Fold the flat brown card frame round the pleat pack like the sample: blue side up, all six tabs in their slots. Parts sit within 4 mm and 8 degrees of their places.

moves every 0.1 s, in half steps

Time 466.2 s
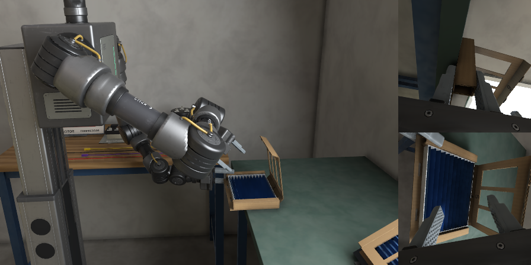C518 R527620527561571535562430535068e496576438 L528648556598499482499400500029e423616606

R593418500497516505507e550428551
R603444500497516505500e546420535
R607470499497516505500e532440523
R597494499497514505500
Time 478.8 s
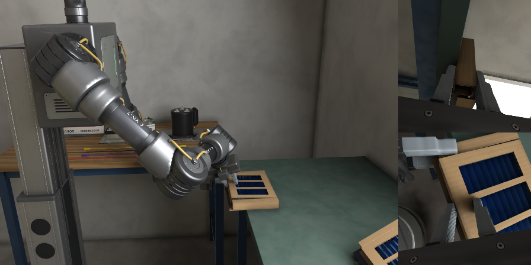C518 R523645533532583545595470487027e485590439 L528648556598498481498400500029e423616606

R498496500
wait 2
R502498502
R506500501
R508504501
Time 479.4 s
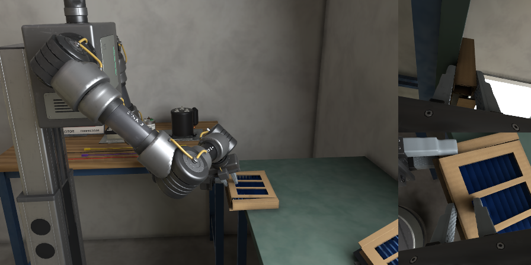C518 R523645533532583545595471487027e485590439 L528648556598498482498400500029e423616606

R508506501
hold
hold
hold
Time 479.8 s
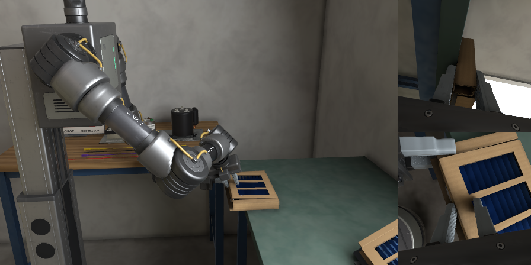C518 R524645533532583546595470487027e485590439 L528648556598499482499400499029e423616606

R502506502
R502508502
R502510502
R502508502
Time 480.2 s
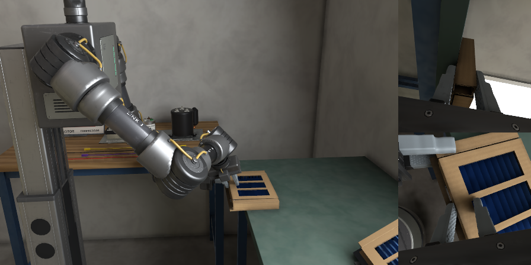C518 R524646533533583545594470487027e485590439 L528648556598499482499400499029e423616606

R502510502
R502512502
R502514502
R502516502
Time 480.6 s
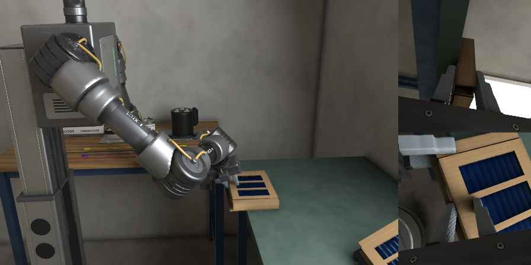C518 R524646533533583546594470487027e485590439 L528648556598498482498400499029e423616606

hold
hold
R500508502496502501500
R500502500492502501500
R498498500488500502500
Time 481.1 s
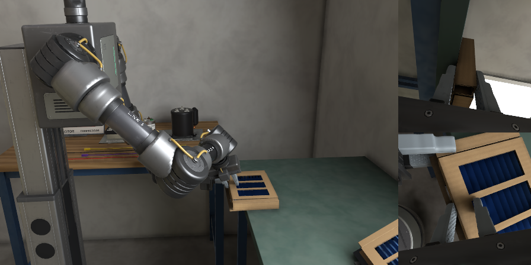C518 R524646533533584543594470487027e485590440 L528648556598498482498400499029e423616606

R496496501486500500500
R496498501488500500500
R498500500492500499500
hold
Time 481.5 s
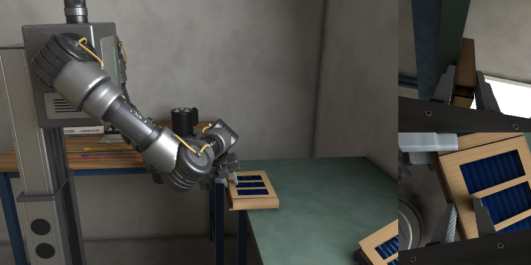C518 R523646533533587537595469490027e487588445 L528648556598498482498400500029e423616606

hold
R500502500
R500504500
R500506500
R500506500
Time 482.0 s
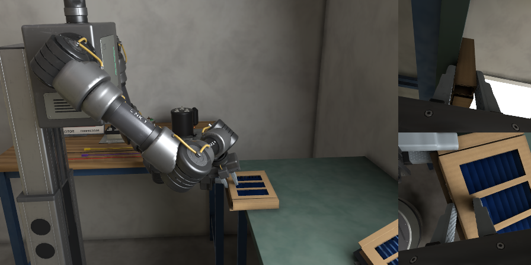C518 R523646533533587537594469490027e487588445 L528648556598499482499400499029e423616606

R500506502
R500508502
hold
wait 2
R498508502500502502506
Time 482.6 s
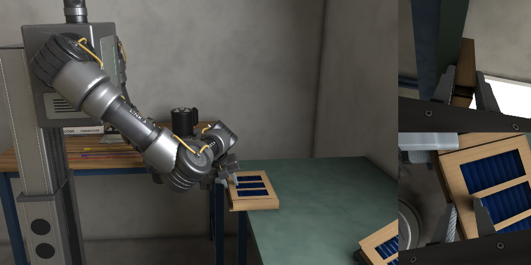C518 R523646533533587537594468490027e487589445 L528648556598499482498400499029e423616606

R498508500
R500508498
R503506493500500500500
hold
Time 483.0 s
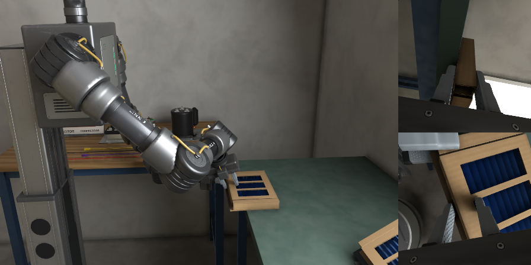C518 R523647533533587537594468489033e487589444 L528648556598499482499400499029e423616606

R501506494
hold
hold
hold
R502504498498500502505
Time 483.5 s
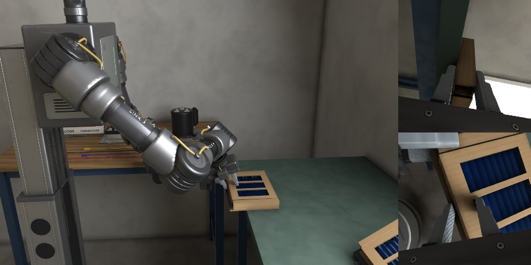C518 R523647532533587537594468490033e486589444 L528648556598499482499400499029e423616606

R501502496500500500500 L500504502498500502521
R504498485506502497500
R506496475513504494500
R506496473515504492500
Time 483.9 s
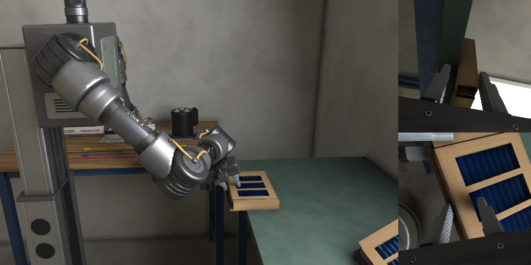C518 R524646529536584541593466486038e485590439 L528649556598499482499400500049e423616606

R504494477513504492500 L500500500
R510494488507504495500 L488498502
R520496497503504495500 L473500506
R537496502501504492500 L459500508
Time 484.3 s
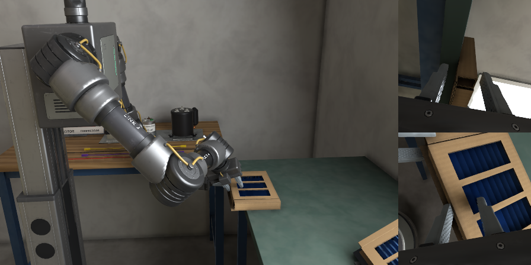C518 R527645527541580544591463482038e482591433 L525649557598500482500400500050e421616607

R551496500500506488500 L451500510500500500504
R559496499500506486500 L443498509
R559496499502506486500 L443494511501500504507
R553496500500506488500 L451478512502500512500
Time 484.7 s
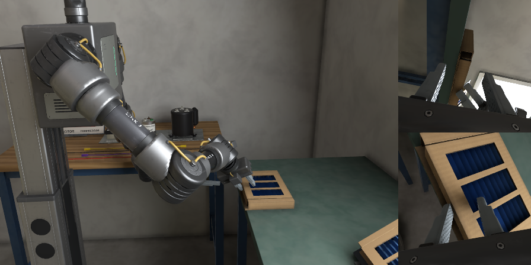C518 R538645527550576542587455479038e484590434 L514648559598502482502400499057e413616612

R543496501501506492500e511490508 L466464513505500517500
R527496502501504494500 L483468507504500514500
L494488501
hold
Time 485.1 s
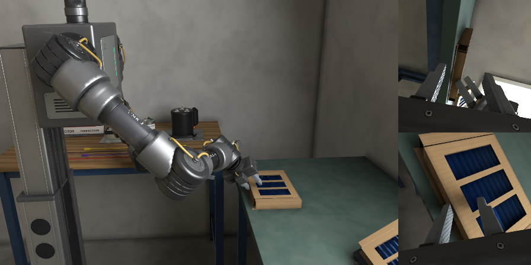C518 R543644527553574541585452476038e485588435 L510643560598510483510401497057e409613619

hold
hold
R482476487493494493500 L503476504502500510500
R461448472485486484510 L503452508503500522503
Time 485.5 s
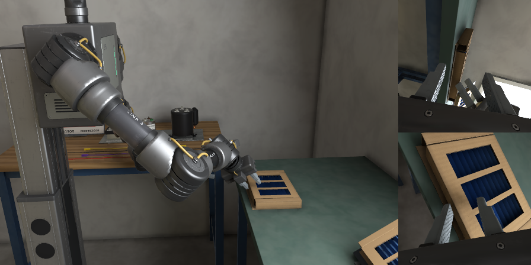C518 R542643526554574541584451478038e485588434 L510642560598513483512401497057e409613620

R443424460473472470500 L503436508504500528500e517480542
R433418460459462458521 L501440506504500528500
R436424464452460453500 L503446506504500528500
R445436472452462455500 L503454508504500528500
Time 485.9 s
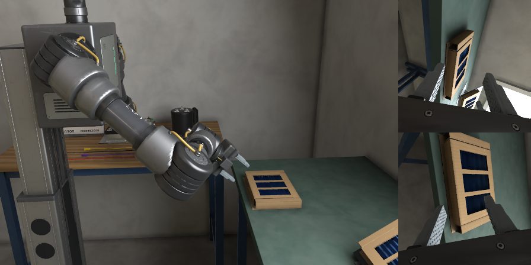C518 R528626518565567536566427516059e487581423 L511629562592534483534406494060e413609627

R465460485469476470500 L501460506506502525500
R487484494486490488500 L501470504505502521500
L500482502502500514500
hold
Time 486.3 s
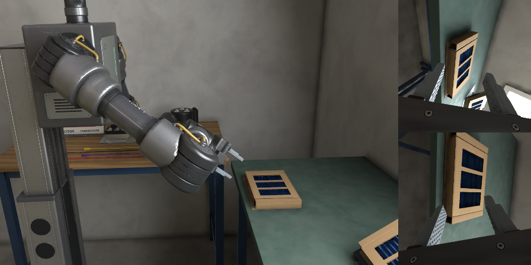C518 R525622516568564534558424529059e490576421 L511623562587546484546411491060e417609627

hold
L500500500500500500500
hold
hold
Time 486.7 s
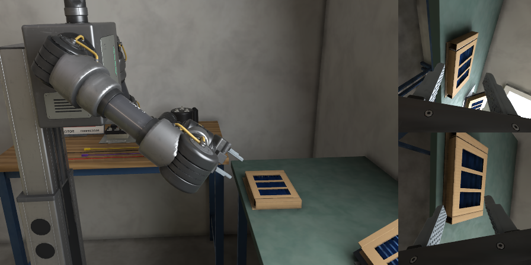C518 R525622517568564534558424529059e490576421 L511623562587547484546412491060e417609627

hold
hold
hold
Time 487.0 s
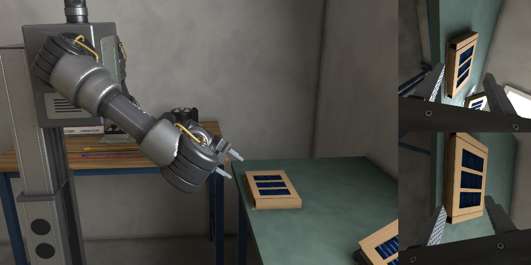C518 R525622516568564534558424529059e490576421 L511623562587547484546411491060e417609627

hold
hold
hold
hold
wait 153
done
